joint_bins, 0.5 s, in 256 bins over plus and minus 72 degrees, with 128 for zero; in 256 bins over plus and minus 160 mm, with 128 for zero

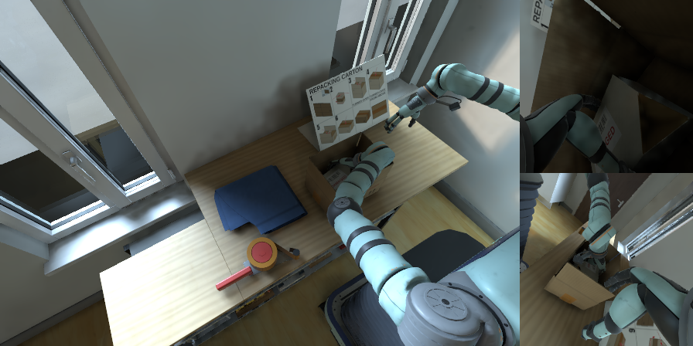R joints 54 61 -39 91 126 -86 -18, 502 -230 258, 0 0 -100, 26 97 0, 70, tips 13 -2 104, 18 81 106, 3 81 105. L joints 68 5 -72 62 66 -112 108, 509 -16 91, -15 31 -94, -98 -14 11, 81, tips 13 21 98, 19 -97 100, 4 -96 102. Torso joints 328. Base. Camera 140 478 983, 51 -21 -83, -48 -88 -7

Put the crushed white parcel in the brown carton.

128 128 128 128 128 128 128 221 128 128 128 128 128 128 128 128 128 126 125 125 122 122 133 129 255 130 129 128 128 128 128 128 128 128 128 128 128 128
